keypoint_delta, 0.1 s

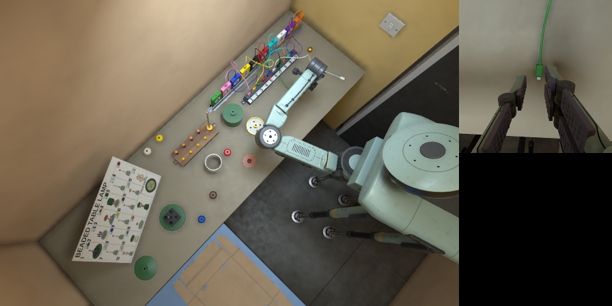R 373 1360 638, -3 100 3, 64 -1 76, 24. Base. Camera 1440, 1 97 23, 100 -1 0

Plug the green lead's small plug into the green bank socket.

R503501506512501489512501489 B500500500
